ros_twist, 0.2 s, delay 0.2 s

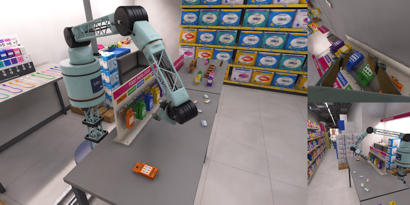R 721 -137 1001, -61 63 -48, -27 -74 -62, 74. Base. Camera 1068 -979 1574, -36 79 -50, 91 41 -1

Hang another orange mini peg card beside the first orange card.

twist: {linear: {x: 0.072, y: -0.167, z: -0.007}, angular: {x: 0.27, y: -1.03, z: -0.77}}
gripper: {position: 0.074}
cmd_vel: {linear: {x: 0.000, y: 0.000}, angular: {z: 0.00}}
